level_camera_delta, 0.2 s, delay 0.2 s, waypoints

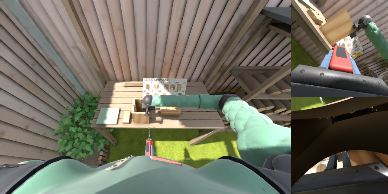R 25 797 458, 1 99 16, -100 1 1, 15. L 29 811 148, 0 0 100, 71 -70 0, 42. Base. Head 0 52. Camera 1643, 0 79 61, 100 0 0

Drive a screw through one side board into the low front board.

R496500500500501501485 L500500500500500500490 B500500500 E498496
